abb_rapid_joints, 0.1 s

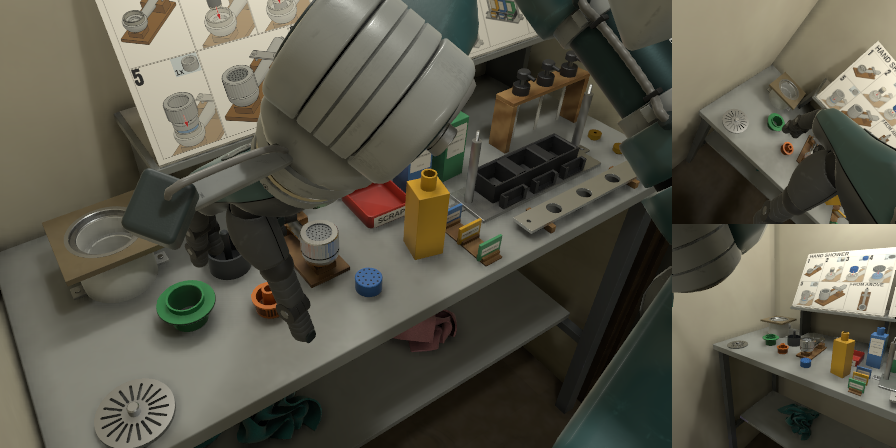R joints 125 11 -79 119 -86 102 -70, 345 102 360, 0 0 -100, 100 -5 0, 96, tips 15 -11 123, 23 102 125, 6 105 125, -10 40 66, -22 39 60. Torso joints 708. Camera 84 276 680, 53 -54 -66, -73 -68 -3
MoveAbsJ [124.5,11.3,-78.5,118.9,-86.1,102.3,-69.8], vmax, fine, tool0;
g_MoveTo 96.0;
Set_thumb [15.1,-10.8,123.4];
Set_index [23.2,102.2,125.3];
Set_middle [6.1,104.9,125.3];
Set_ring [-9.8,40.2,66.3];
Set_little [-21.5,38.6,59.9];
Set_torso [707.9];

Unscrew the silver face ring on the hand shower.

MoveAbsJ [131.3,11.0,-89.6,117.6,-80.3,100.1,-57.2], vmax, fine, tool0;
g_MoveTo 83.3;
Set_thumb [15.1,-2.8,124.4];
Set_index [23.2,97.5,125.3];
Set_middle [6.1,94.3,125.3];
Set_ring [-9.8,40.3,66.2];
Set_little [-21.3,38.6,59.8];
